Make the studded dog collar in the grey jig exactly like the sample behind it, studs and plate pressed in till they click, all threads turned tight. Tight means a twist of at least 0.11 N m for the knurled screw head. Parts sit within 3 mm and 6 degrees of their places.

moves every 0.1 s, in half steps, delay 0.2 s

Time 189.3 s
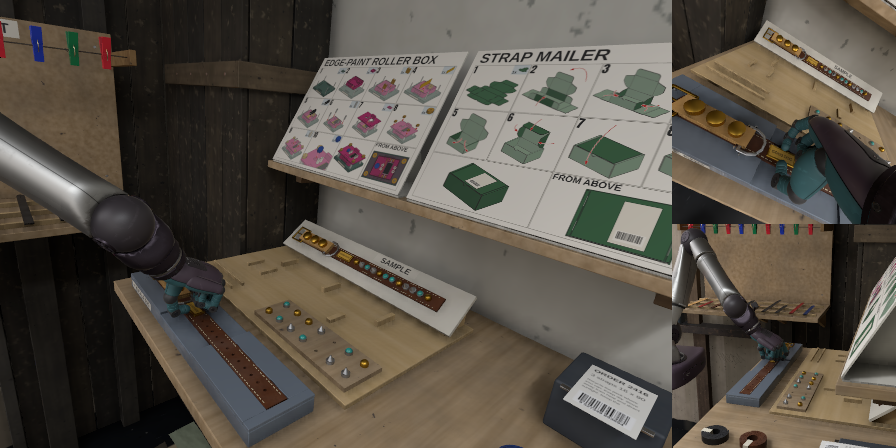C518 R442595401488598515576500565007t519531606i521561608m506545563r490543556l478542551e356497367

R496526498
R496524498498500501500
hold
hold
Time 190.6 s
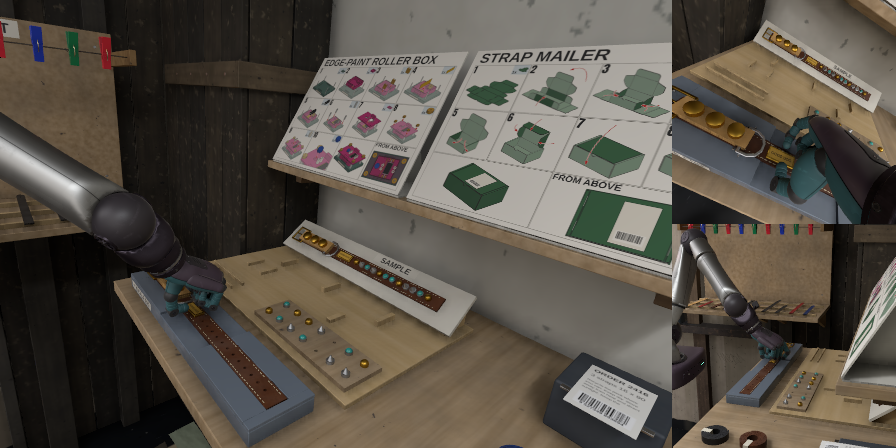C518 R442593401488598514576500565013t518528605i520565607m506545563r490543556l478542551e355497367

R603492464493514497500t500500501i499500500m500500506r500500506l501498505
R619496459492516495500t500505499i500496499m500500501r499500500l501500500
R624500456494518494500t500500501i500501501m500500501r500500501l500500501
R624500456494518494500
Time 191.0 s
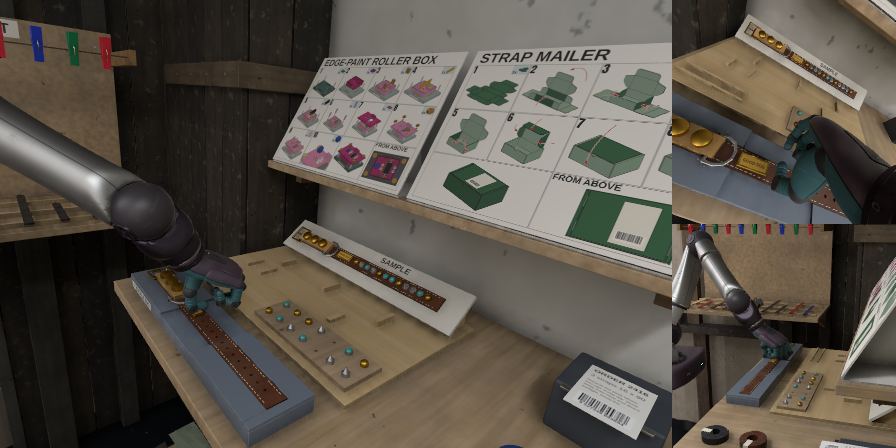C518 R454590397490599512580501560010t517529606i518564607m507543573r490540565l479539559e361499373

R624500456494518494500r500500501
R624500456492516495500t500499500
R624500456492518495500
R624500456492518495500
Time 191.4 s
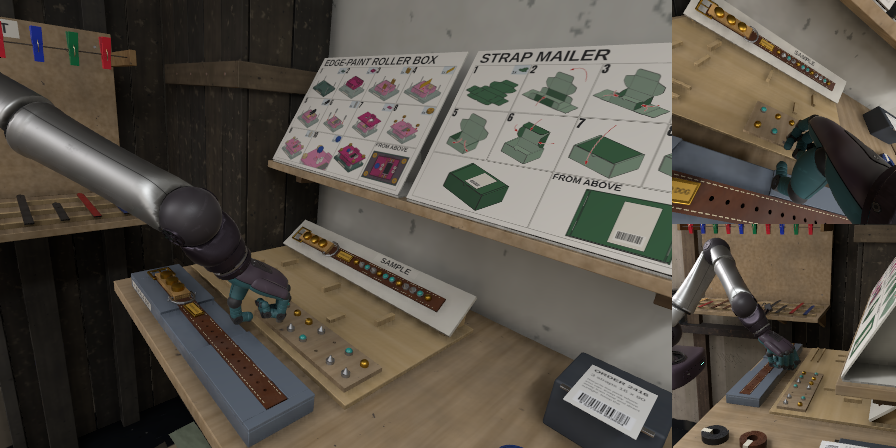C518 R474590390493599509585501552010t517530607i518565608m507543574r490540566l479539560e376506382

R624500456494518494500
R624498456493518493500
R620500458494516494500
R601506465494514494500
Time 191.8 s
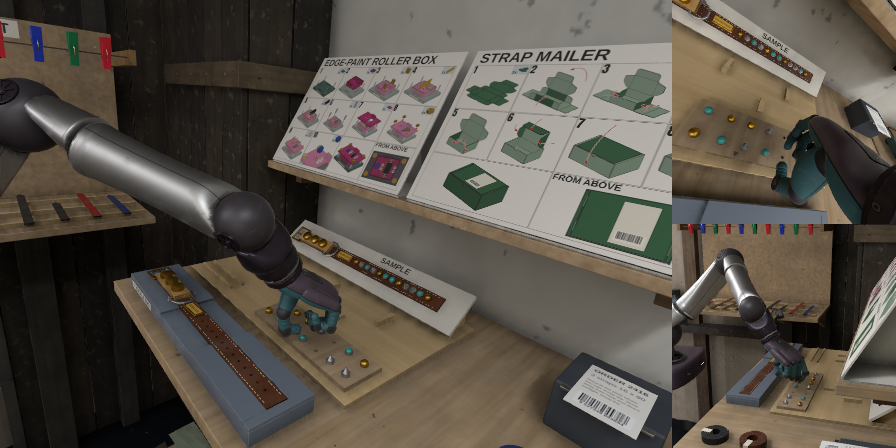C518 R495590383496600505590502543010t517529607i518565608m507543574r490540566l479539560e392514387

R580514472495512496500
R549520483
R527522490498506497500
R511518495
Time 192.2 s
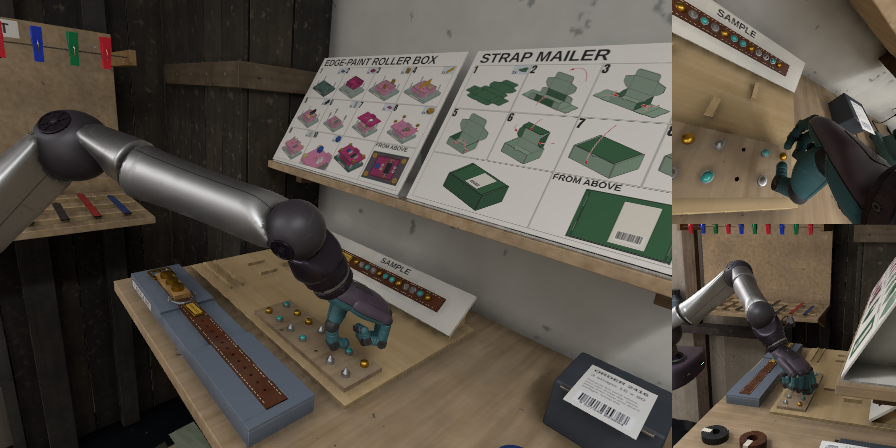C518 R513591377499600501594501535010t517529607i518565608m507543574r490540566l479539560e406523387

hold
hold
hold
hold
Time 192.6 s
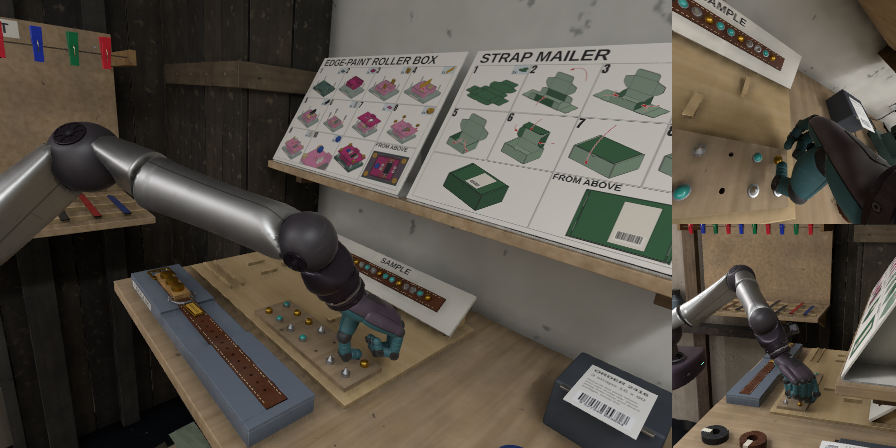C518 R517595376500600500594500533010t517529607i518565608m507543574r490540566l479539560e409526388

R499506498
R499514498
R499518498
R499516498
hold
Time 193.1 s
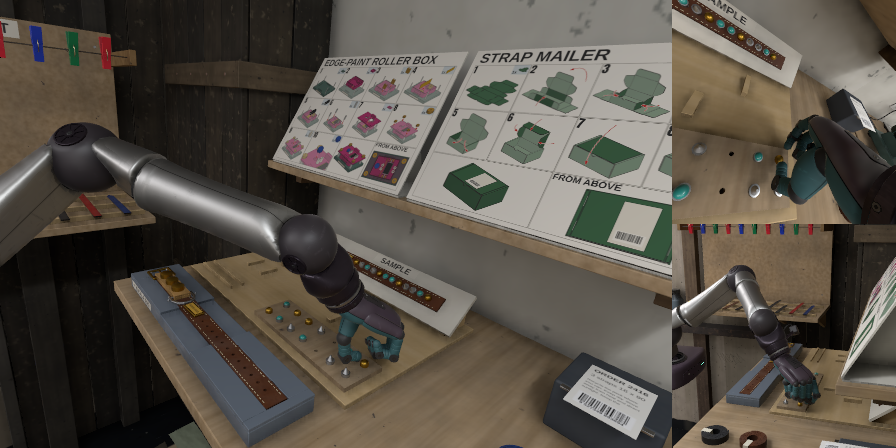C518 R517596376500600500594500533010t517529607i518565608m507543574r490540566l479539560e409527388

hold
hold
Rt500505500i500495500
hold
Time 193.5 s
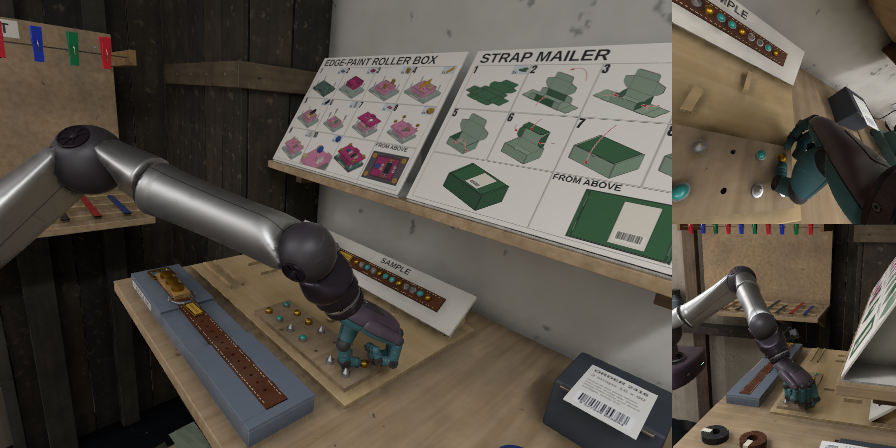C518 R517598376500600500595500533010t517529607i518565608m507543574r490540566l479539560e410527388

Ri500495500
Rt500497500i500495500
Ri500495500
Ri501495500
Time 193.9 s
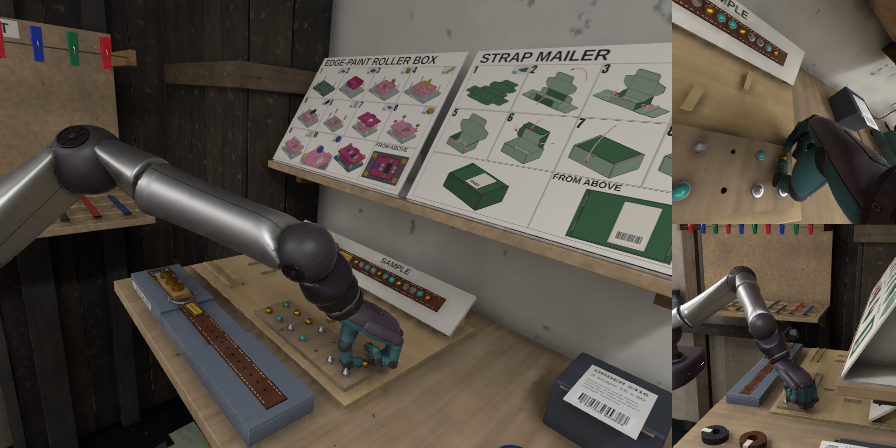C518 R517598376500600500595500533004t517533607i518560608m507543574r490540566l479539560e410527388

Ri501495500
Rt500500499i500499499
Rt501504498i501497497m500500499r500500499l500500499
Rt501508497i501495496m500500497r500500497l501500497
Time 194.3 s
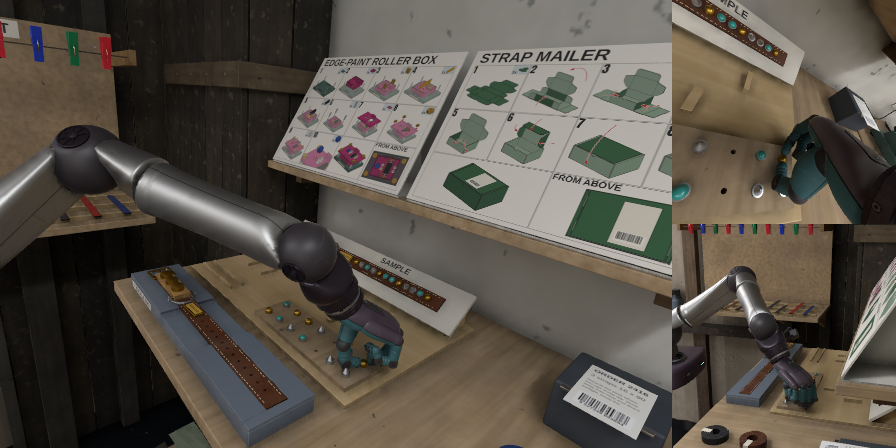C518 R517598376500600500594500533005t517529607i519555609m507543574r490540566l479539560e410527388

Rt501509497i501493496
R497492499i501491495m500500497r500500497l501501497
R497486499m500500497r500500497l501500497
R496476498t500506496m500500497r500500497l500500498
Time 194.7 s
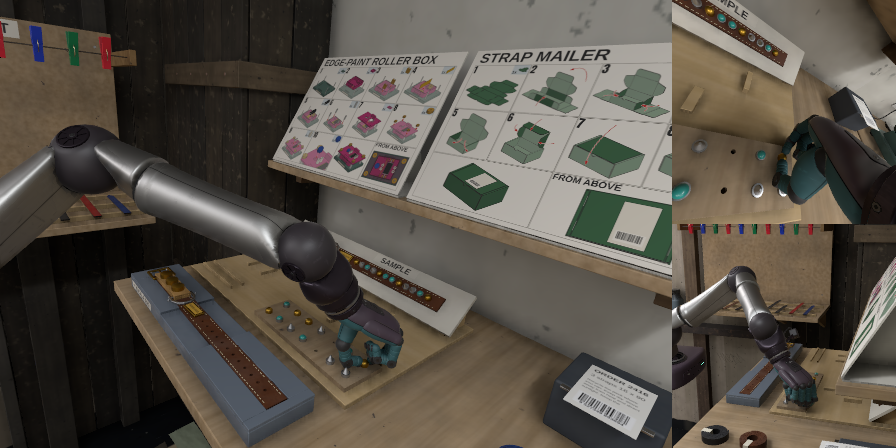C518 R517598376500600500595500533002t518533607i518556608m507544572r490540563l479539557e410527388

R493468493m500500497r500500497l500500498
R479466485
R460468476m500500497r500501497l500501498
R435478461t499503497i501493496m500500497l500501498
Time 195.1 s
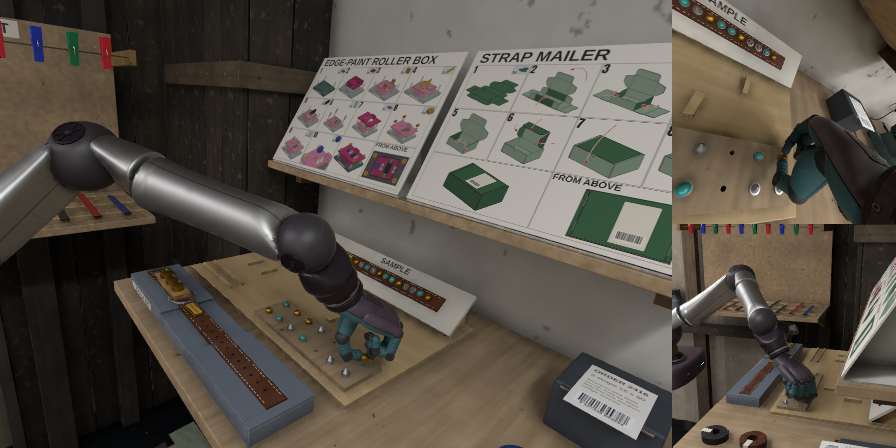C518 R516594375500600500594500533002t518533607i518556608m507544568r490540560l479540554e409526388

R413486449t499500498i501495497m500500497
R399494439m500501498r500501499l500501499
R393498438t499501498
R396500439t500503498i501494497r499502499
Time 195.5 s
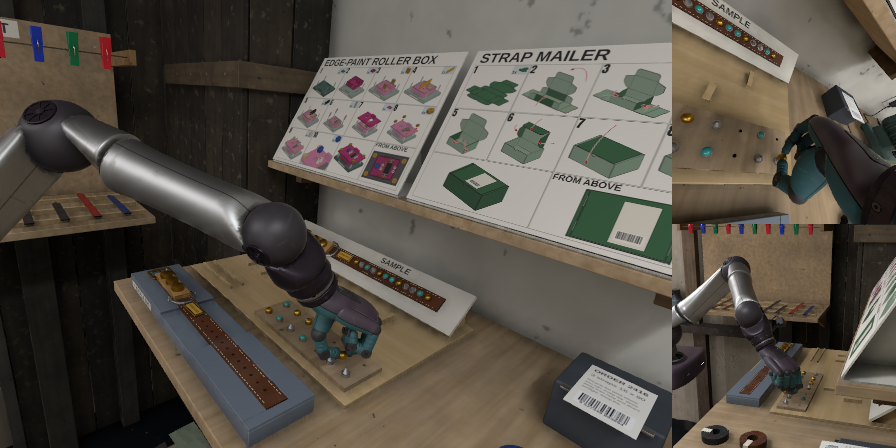C518 R506590369500600500595499533003t518532606i519556608m507544564r490541557l479541552e402519387

R405502445t500504498
R422502453t500505498i502493496m500500499
R441504464t500505497i502491495l500500499
R459508474t500505496i502491494
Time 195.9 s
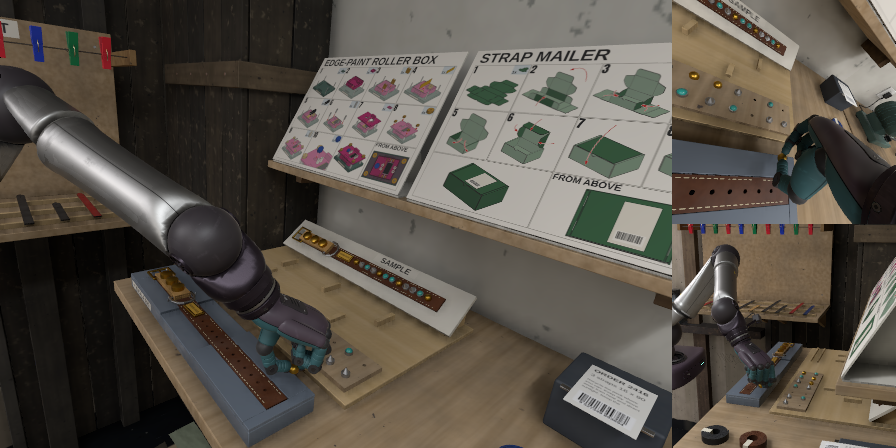C518 R489590359501600500595499533003t518533607i518556609m507545563r490543556l478541552e390510383

R473512484e488488489
R486510490t500506496e495492492
hold
R498500497
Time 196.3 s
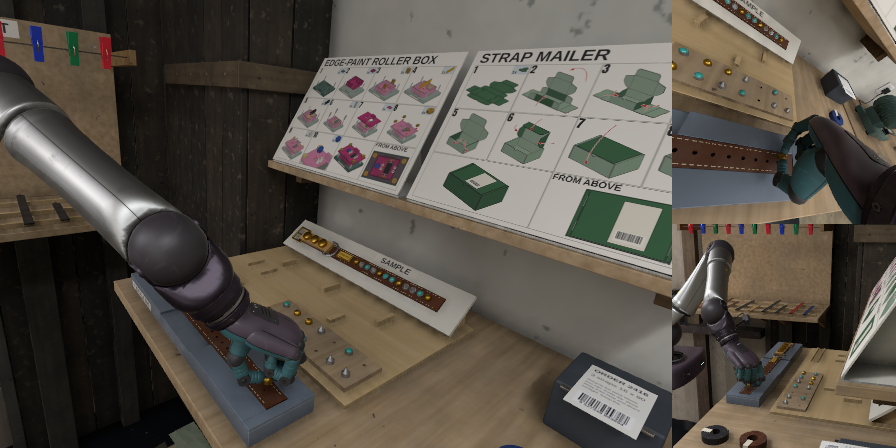C518 R482592356500600500595500533002t518533607i520556609m507545563r490543556l478541551e385506380

hold
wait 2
R499502498
R500506496
R500508496
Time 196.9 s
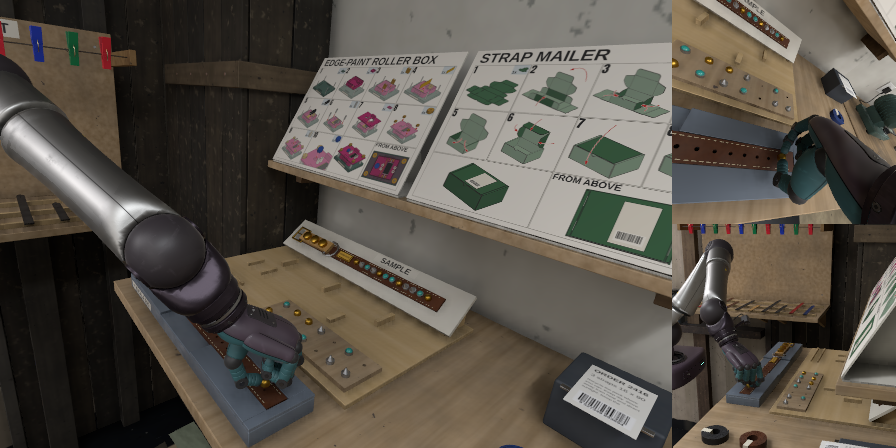C518 R482592355500600500595500533002t517533607i520556609m507545563r490543556l478541551e385506379

R500508496
R499508498
R499508498
hold
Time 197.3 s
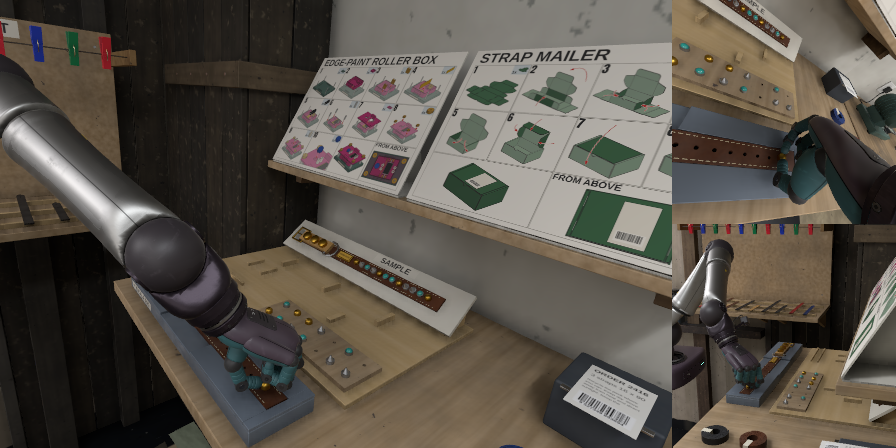C518 R482593355500600500594500533002t517533607i520556609m507545563r490543556l478541551e385506379

hold
hold
R499504498t502512493i502485490m500500501l501500501
R499506498t503520486i503478483
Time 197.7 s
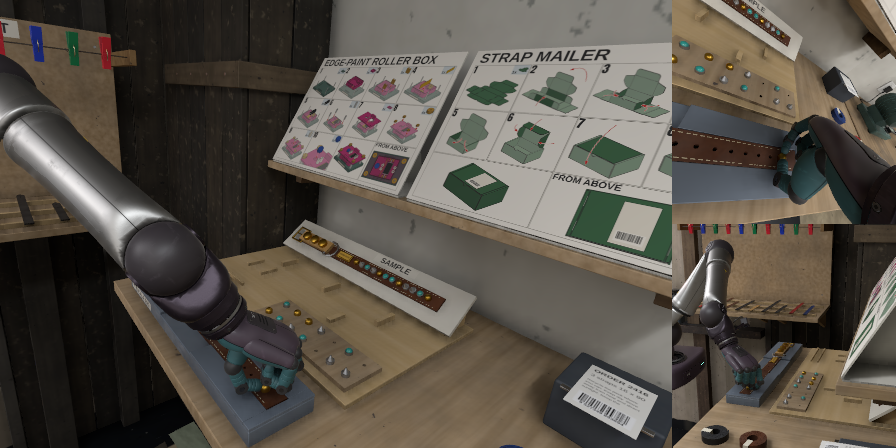C518 R482594355500600500595500533002t517533607i520556608m507545563r490543556l478541551e386506379

R498512497t503523484i505476480
R496518498
R496522498m500500499
R493526497i506476481l500500499
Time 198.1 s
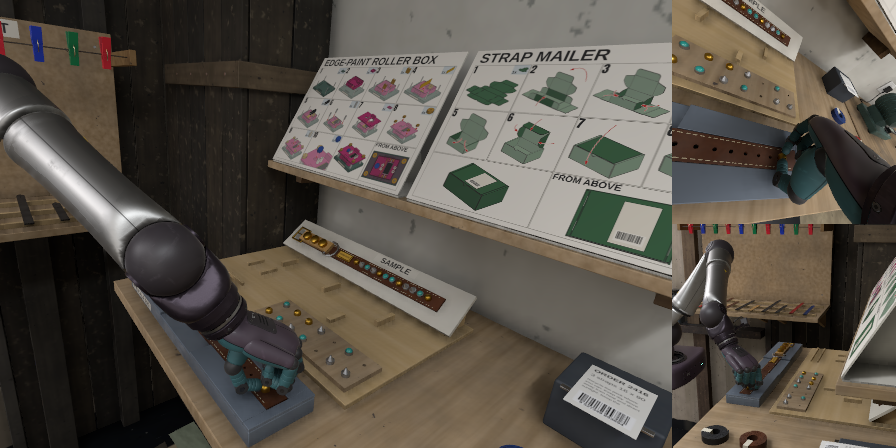C518 R482594355500600500595500533002t518533607i519556608m507545563r490543557l478541551e386506379

R496526498
R496526498
hold
hold
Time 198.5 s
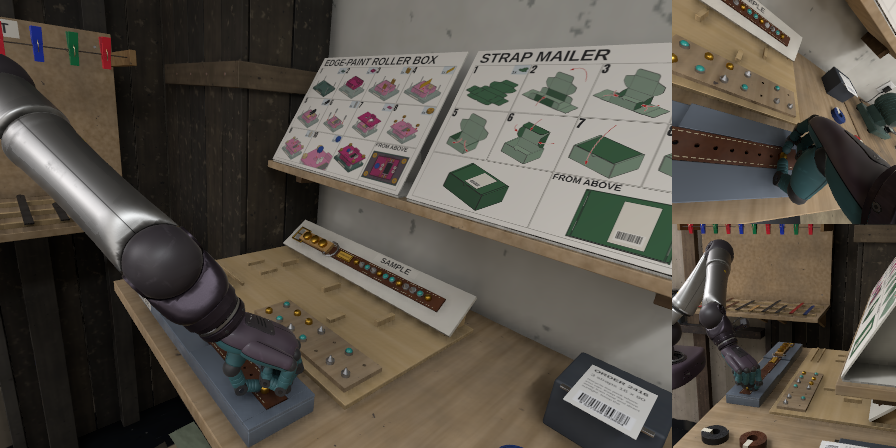C518 R482595355501600501595499532002t518534606i518558608m507545563r490543556l478541551e386506379

R499512498t502517490i504480488
R500502500t500506497i501492497
R500498500t500499500i500501500
R502496499t500497500i500503500
R504486502t500494500i499505500
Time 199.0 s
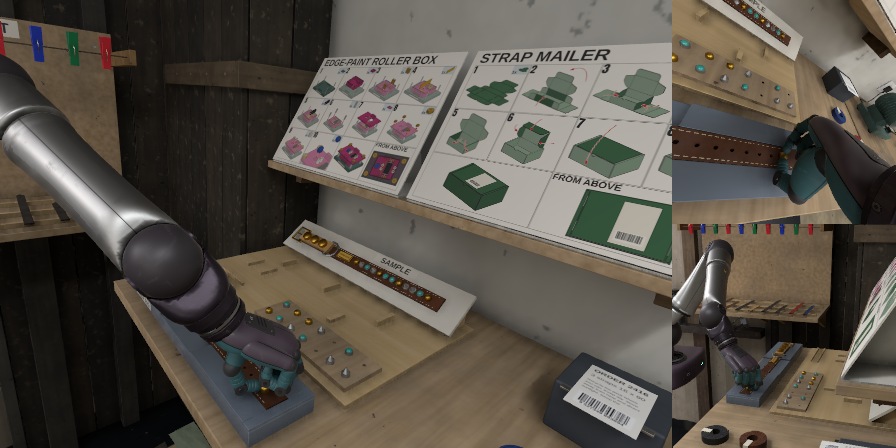C518 R482595355500600500594500533002t518534606i518558608m507545563r490543556l478541551e386506379

R508476505t500493501i499507500m500499505r500500502l500499503
R518474517t499497500i499505500m500498507r500498506
R531478530t499500500i500502500m500499509r500499505l501498506
R553484549t500502500r500500502l501499503
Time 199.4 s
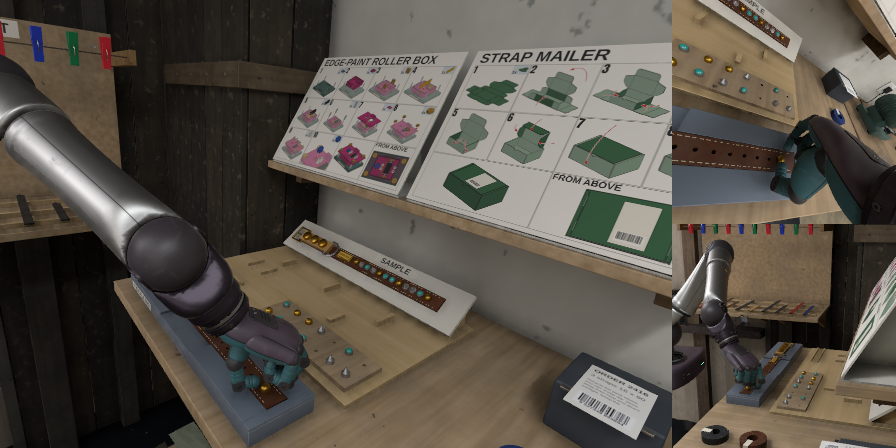C518 R483593356500600500595500533012t518527606i518564608m507544565r490543558l478541552e386506379

R568492565m499501504r500500502
R579496575l500500502
R582500578r500500502
R583500577m500500501r500500502
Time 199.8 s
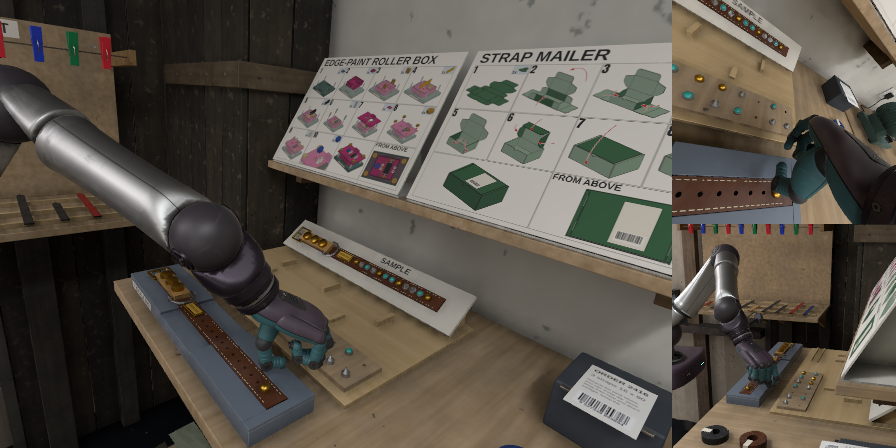C518 R492590364500600500595500533011t517529606i518565608m506543573r490541562l478539556e389510383

R580502577l501500502
R567508564
R550516548r500499501
R531520530
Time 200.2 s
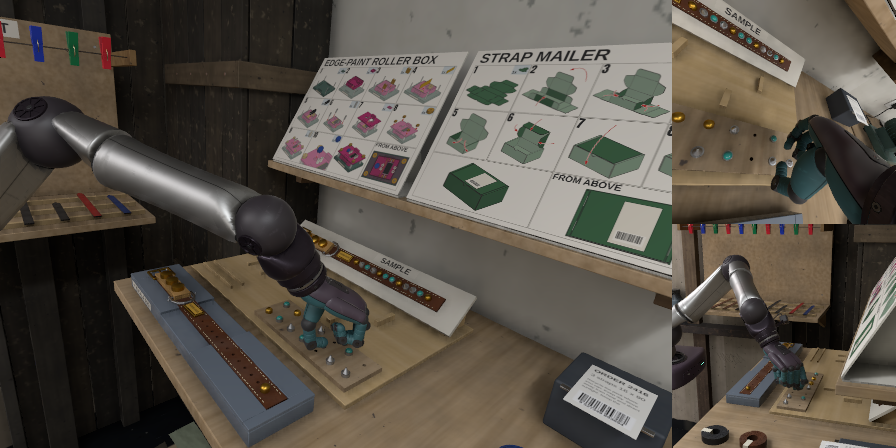C518 R505590377500600500594500533010t518529606i518565608m506543574r490541565l479539559e397519389

R517522515r500499501
R506516506
hold
R501502497
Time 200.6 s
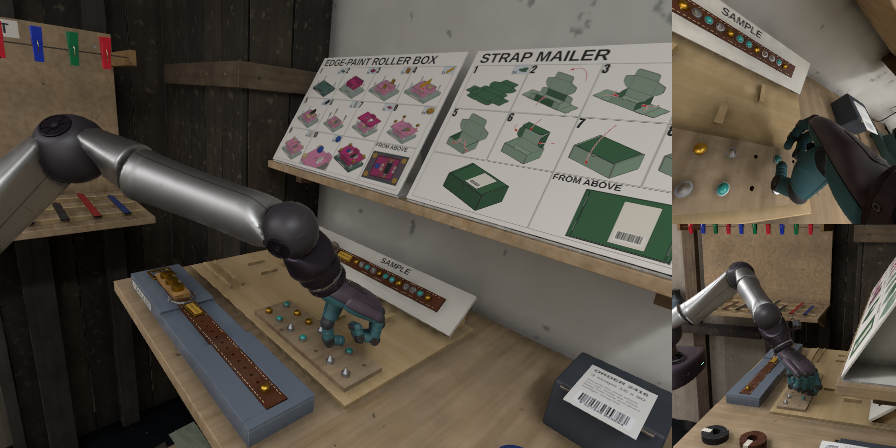C518 R511594382500600500594500533010t518529606i518565608m506543574r490540566l479539559e402524391

hold
hold
R499506498
R499514498
R499518498
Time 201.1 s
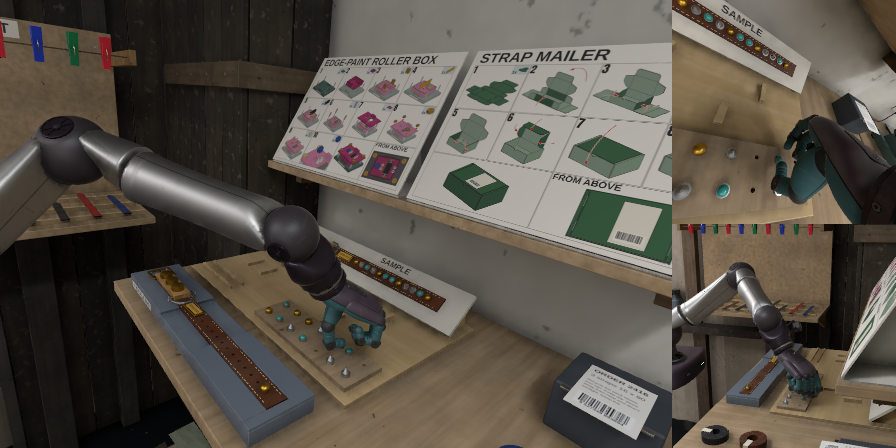C518 R511595382500600500594500533010t518529606i518565608m506543574r490540566l479539559e403525391

R499516498
R499510498
hold
hold
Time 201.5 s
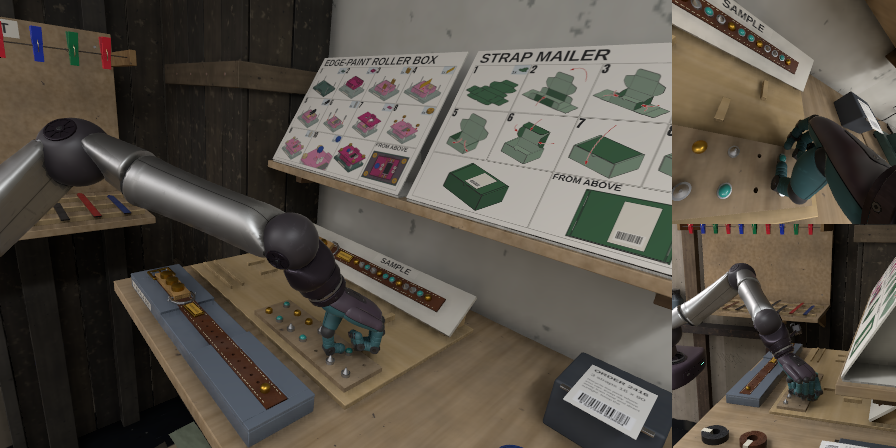C518 R511597382500600500594500533010t518529606i518565608m506543574r490540566l479539559e403525391

Rt500505500i500495500
hold
Ri501495500
Rt500499500i501495500
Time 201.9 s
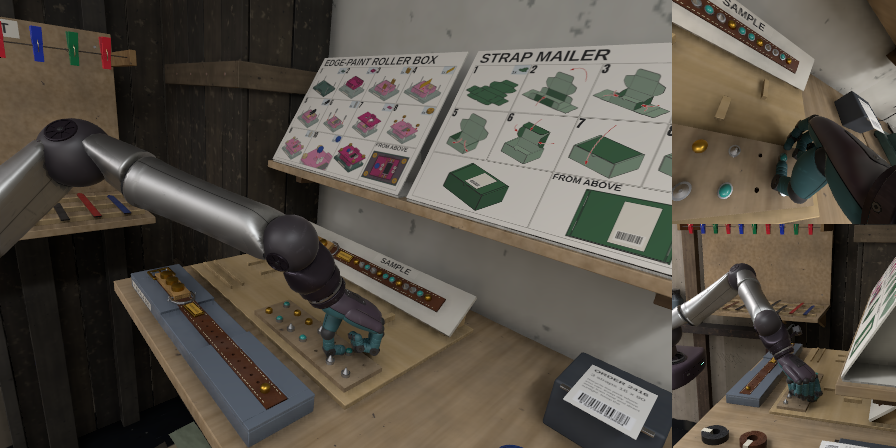C518 R511598382500600500594500533007t518532606i518563608m506543574r490540566l479539559e403526392

Rt500497500i501495500
Ri500495500
Rt500503499i500499499
Rt500506498i500499498m500500497r500500497l500500498
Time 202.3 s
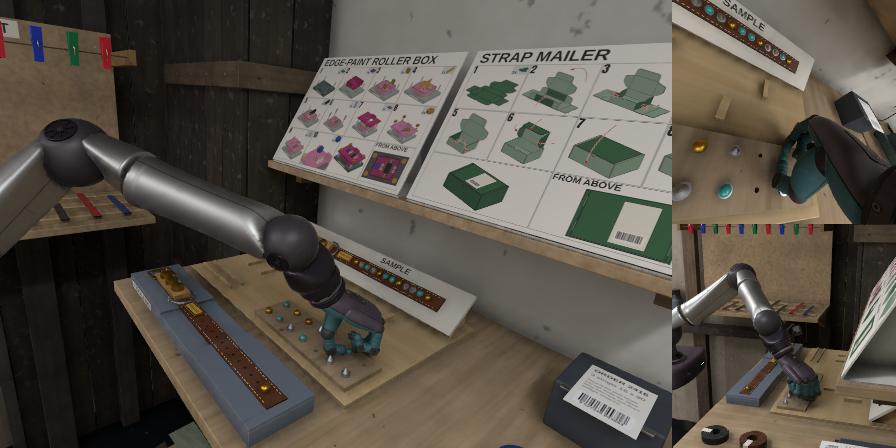C518 R511598383500600500594500533004t518531606i519557608m506543574r490540566l479539559e403526392

R499498498i500498498
R499492498m500500497r500500497l501500497
R499486498t501504499i501495498m500500497r500500497
R496476498t500505498i501494497m500500497l501501498
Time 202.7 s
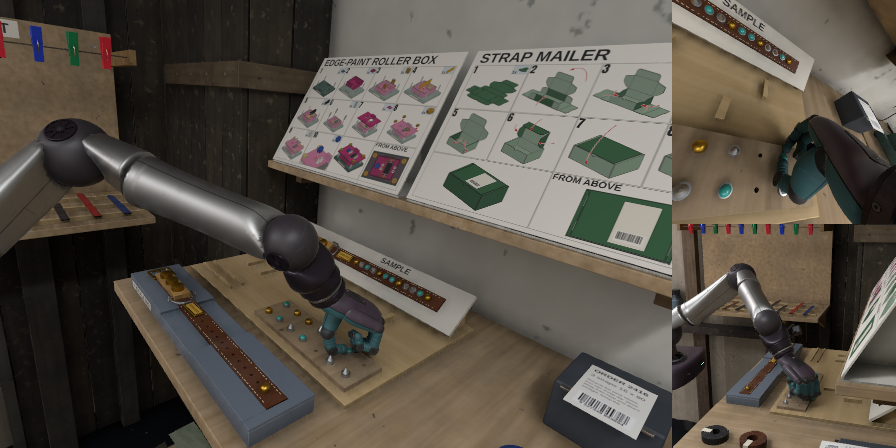C518 R511598382500600500595500533002t518533606i518558608m506543572r490540563l479539558e403526392

R491470494t500504498i501495498m500500497r500500497l500500498
R480466484m500500497l500500498
R464468471m500500497r500501498l500500498
R440476455r500501498l500501498
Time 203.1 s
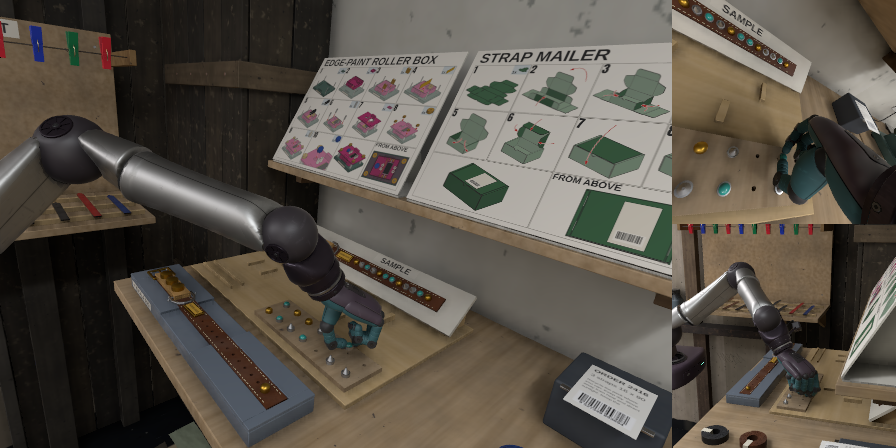C518 R510594382500600500595500533002t518533607i518557608m506544568r490540560l479540555e402525391

R419488441m500501498
R407494429
R403498427r500502499l500501499
R407500429t501505497i501494497m500500499
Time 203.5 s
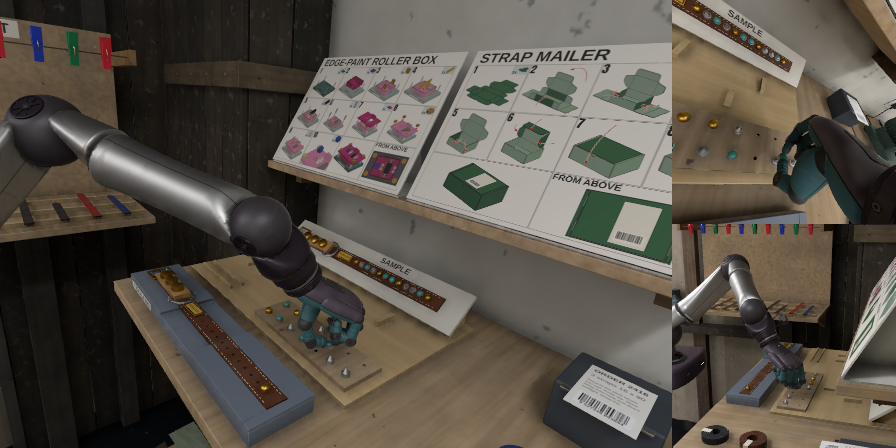C518 R501591375500600500595499533003t518533607i519557608m506544565r490541558l478540553e396518389

R413502435t500506497r500501499
R429502446t500507497i501492496r500501499e455460467
R444504458t500504498i501495498m500501499l500501499e465470472
R462508470e480480480
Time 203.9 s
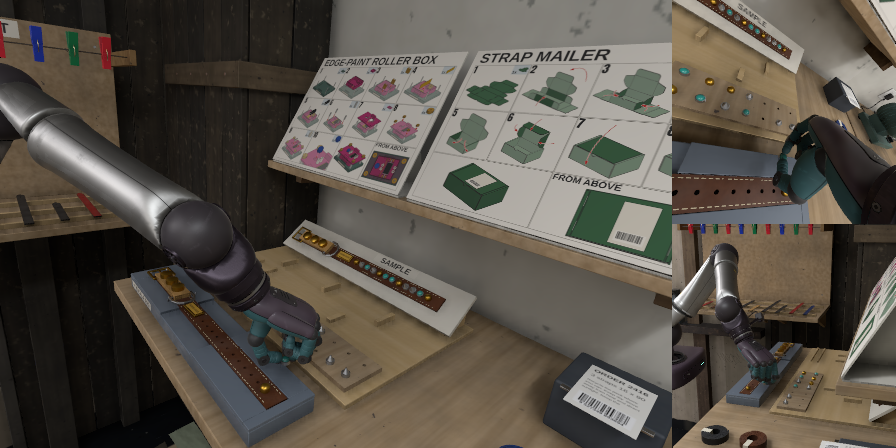C518 R485591364501600500595499533003t518533607i518557608m506544564r490542557l478541552e385509384

R475512480m500500501l501500500e489490490
R486510490e497496495
Rr500499501e499498498
hold
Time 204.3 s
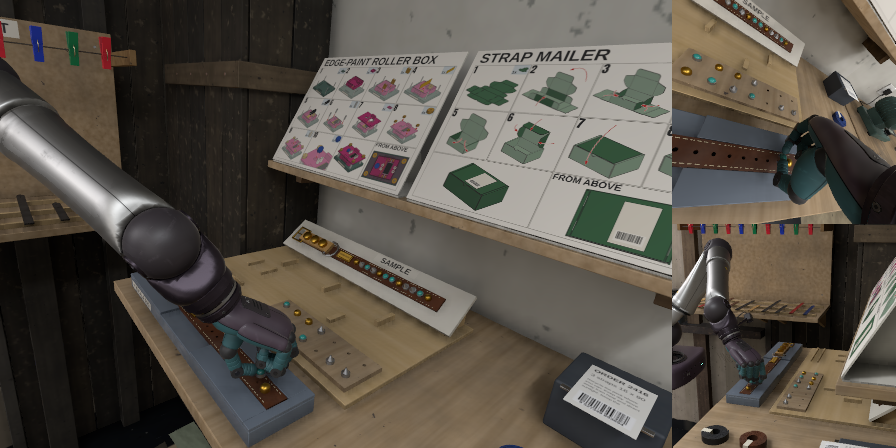C518 R479592359500600500595500533003t517533607i519557609m506545564r490543556l478542551e381505380

hold
R498502497
R498504497
R499506498
R501506497
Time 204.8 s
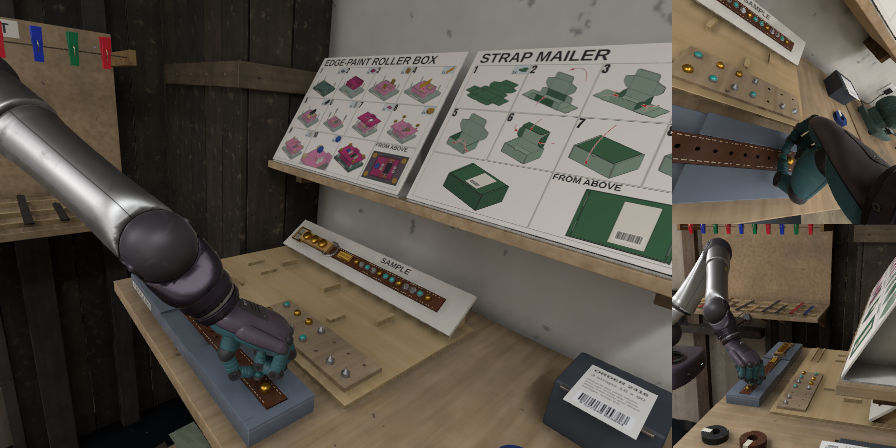C518 R479593359500600500594500533003t517533607i519557609m506545564r490542557l479542551e381505379

R501508497
R501508497
hold
hold
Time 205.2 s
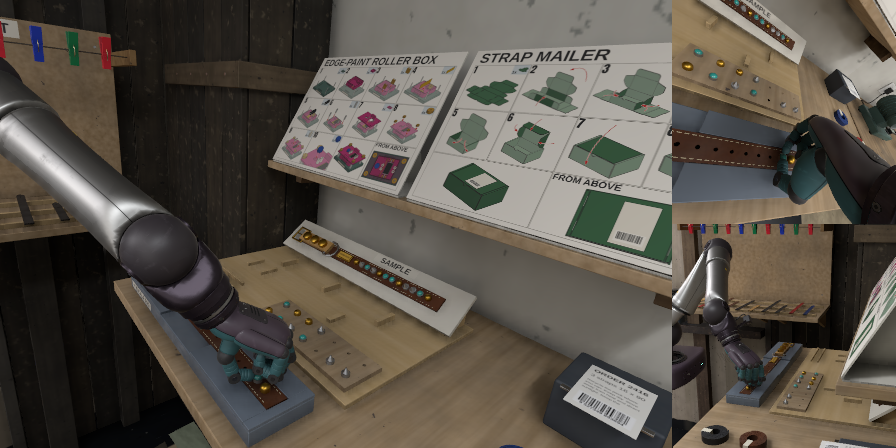C518 R479594359500600500595500533003t517533607i519557609m506545564r490542557l479542551e381505379

Ri501494497
Rt501505497i501494496m500500499r499501499
Rt501506497i501493496
Rt501507496i502492495
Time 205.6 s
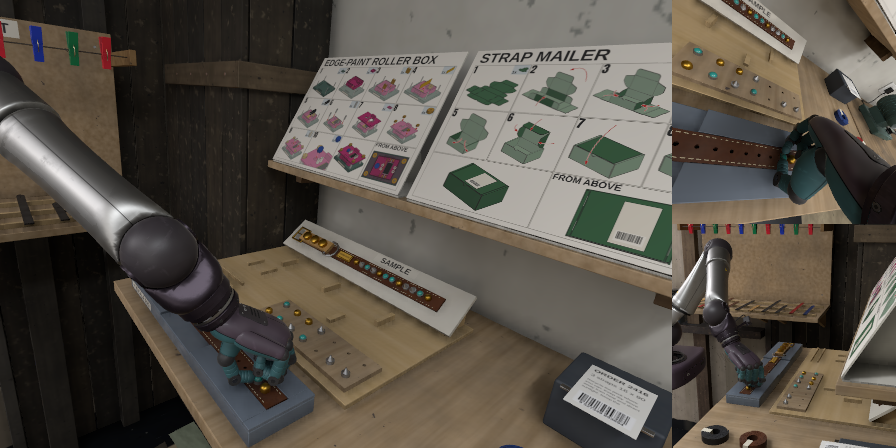C518 R479594359500600500595500533003t517533607i519557608m506545564r490542557l479542551e382505380

Rt501514493i503486492m500500501
R497504499t503522486i505479485r500500501l500500501
R497508499t503524485i505478483
R496514498t503525484i505477482m500500499r500500499
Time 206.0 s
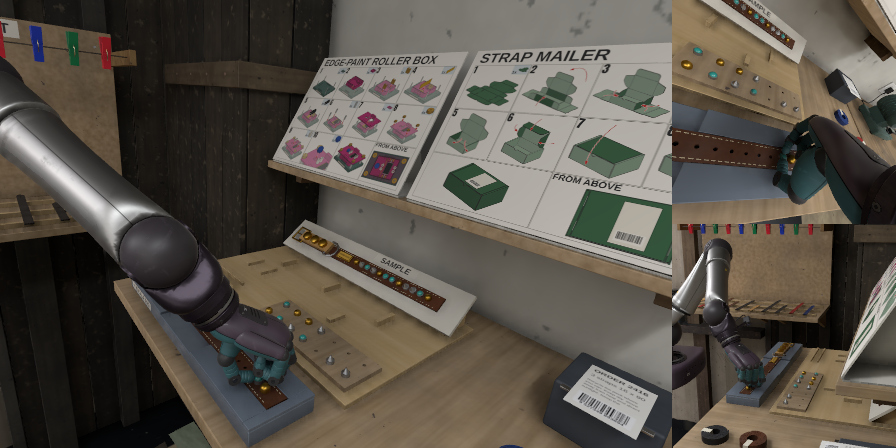C518 R479594359500600500595500533003t518533606i518557608m506545564r490543557l479542551e382505380

R496520498i506476482r500500499l500500499
R496526498t504526483i506476481
R496528498r500500499
R496526498
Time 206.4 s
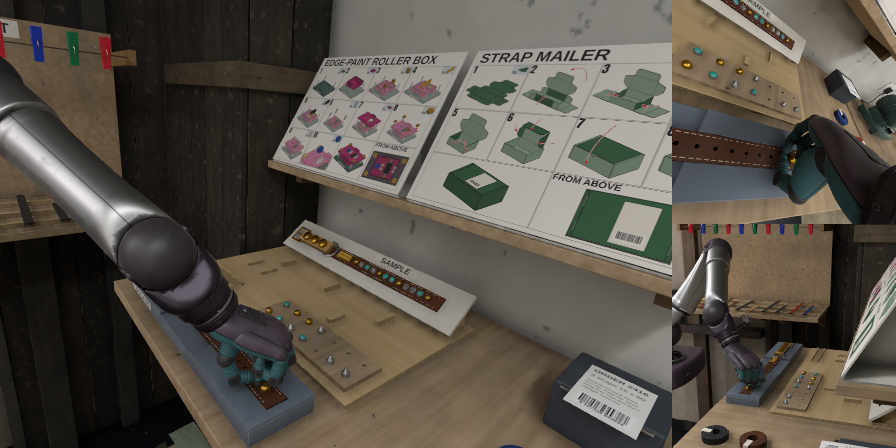C518 R479595359501600500595499533003t518534606i518558608m506545563r490543557l478542552e382505379

hold
hold
R500512500t502520489i504480488
R500500500t500507497i501492497
R500498500t500499500i500501500
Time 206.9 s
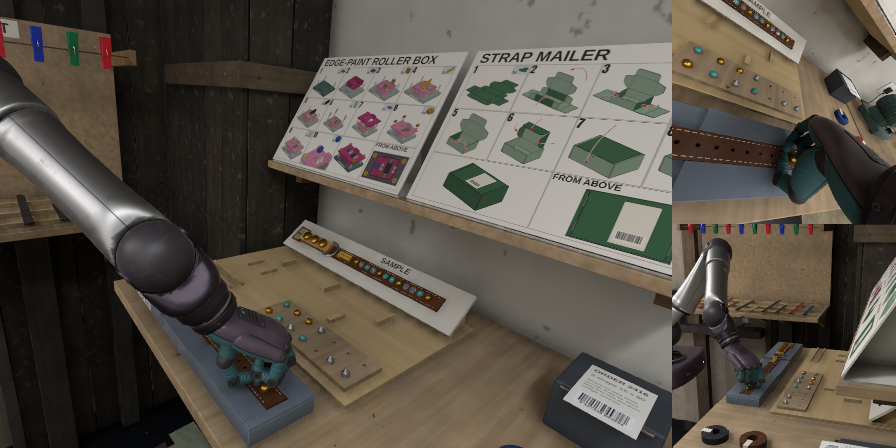C518 R478595358501600501595499532003t518534605i518559607m506545563r490543556l478542551e382505379

R502494499t500497500i500503500
R506486501t500495500i499505500
R511476502i499505500m500500501r500500501
R527474509m500499505r500498503l500500503
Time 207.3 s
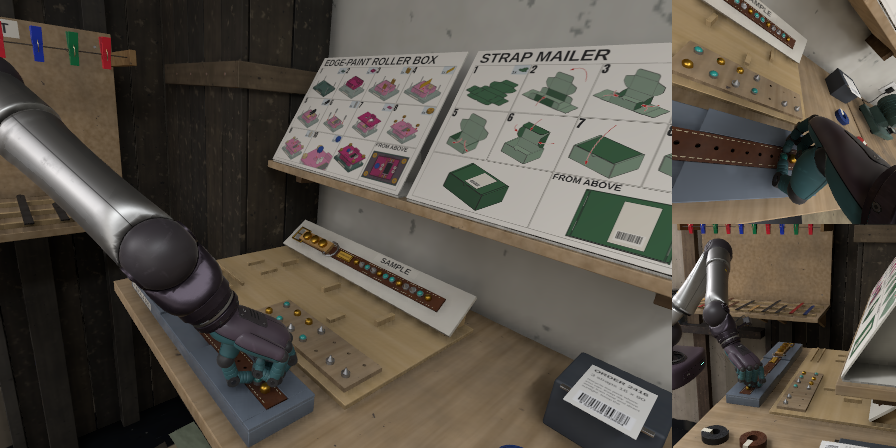C518 R479595359500600500595500533006t518532605i518560607m506545563r490543556l478542551e382505380

R546478516i500502500m500498507r500498506l500499503
R573486524t500500501m500499507r500499504l501498506
R596492531m500500505l501499503
R608498535m500501504r500500502l500500503
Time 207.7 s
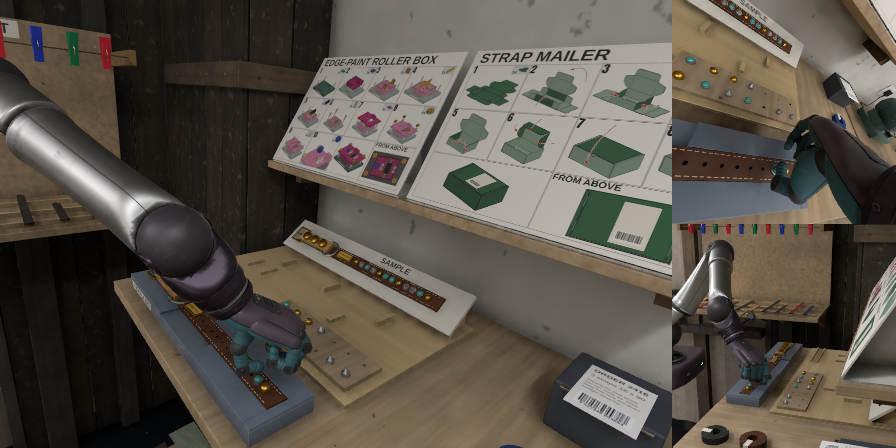C518 R484591361500600500594500533010t518529606i518565607m506543569r490541561l478541554e383506381

R611502535l500500502
R593508530r500500502
R572514523r500500502
R545520514r500500502l501500501
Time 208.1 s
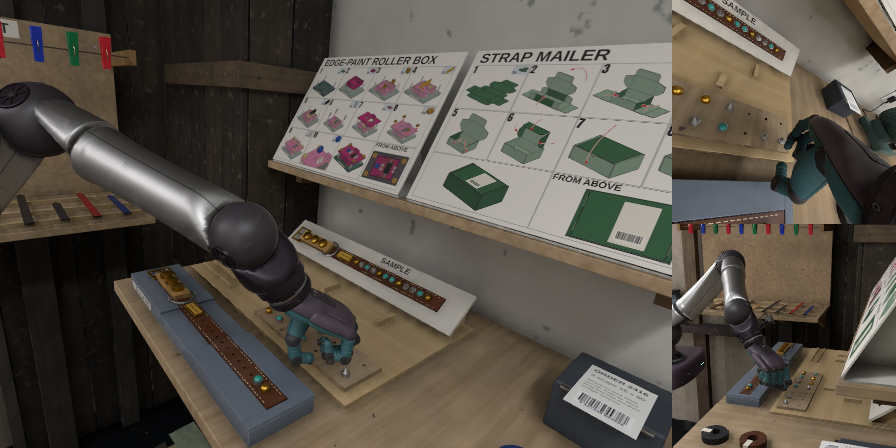C518 R502590366500600500594500533011t518529606i518565607m506544574r490541563l478540558e396514385

R524522508r500500502
R511516502l501499501
R503510501
hold
